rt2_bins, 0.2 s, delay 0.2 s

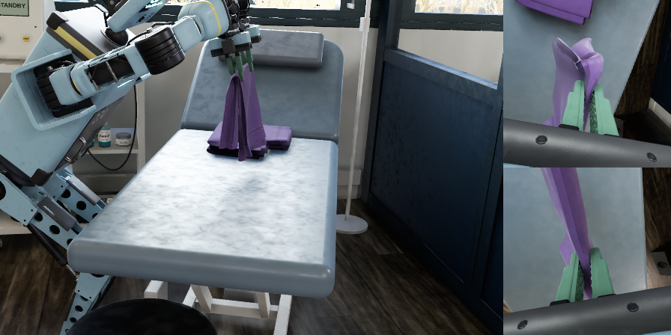R 532 -51 1027, 26 0 -97, 97 0 26, 10. L 533 132 1027, 25 1 -97, 97 1 25, 9. Base. Camera 818 -1815 1358, -13 94 -32, 99 15 4

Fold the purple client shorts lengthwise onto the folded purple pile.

0 128 128 128 128 128 128 240 128 128 128 128 128 128 241 127 156 128
